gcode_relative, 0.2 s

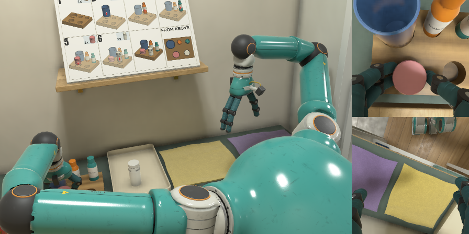R 323 -184 223, 0 0 -100, 0 100 0, 126, tips 0 -75 146, 12 74 147, -12 74 147. L 604 329 54, 33 -17 -93, -43 -90 1, 38, tips 0 28 145, 12 -27 146, -12 -28 147. Base. Camera -331 599 703, 71 -56 -42, -64 -77 -6

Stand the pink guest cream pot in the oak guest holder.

T2 G91 G1 X-0.4 Y0.9 Z0.3 A0.0 B0.0 C0.0 S23.5
T2 M100 (thumb) 0.0 4.2 1.7
T2 M100 (index) 0.0 -2.1 0.8
T2 M100 (middle) 0.0 -2.1 0.5
